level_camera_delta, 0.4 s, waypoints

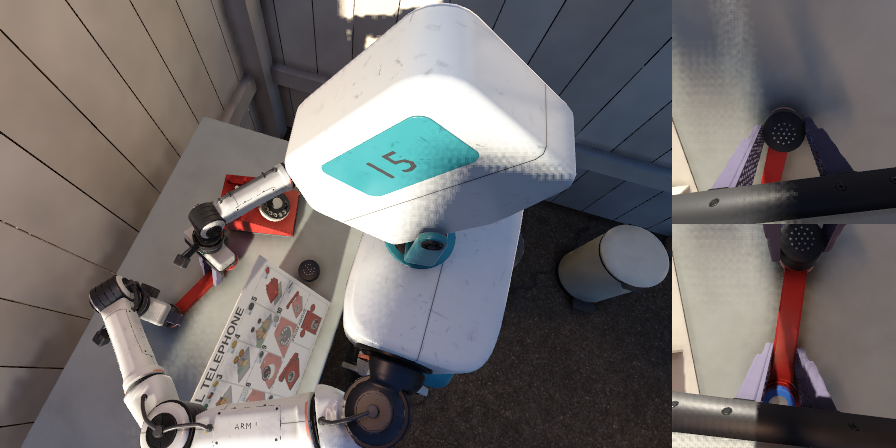R -341 1039 255, -21 95 -24, -75 0 66, 31. L -436 1014 147, 0 100 0, -94 0 35, 57. Base. Camera 1058, -1 93 36, 100 1 0

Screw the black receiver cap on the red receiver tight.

R500500500500501500469 L500500500500603500497 B500500500
